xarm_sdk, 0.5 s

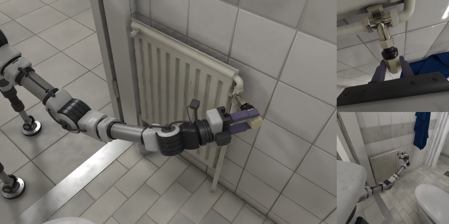R 1011 -331 595, 98 17 9, -9 -2 100, 37. Camera 751 -803 1179, 5 66 -75, 100 -8 0
arm.set_servo_cartesian([1010.7, -330.7, 595.4, 84.6, -0.2, 100.0])
arm.set_gripper_position(284)

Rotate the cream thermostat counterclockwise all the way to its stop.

arm.set_servo_cartesian([1010.7, -329.3, 594.3, 73.8, -1.4, 100.0])
arm.set_gripper_position(247)
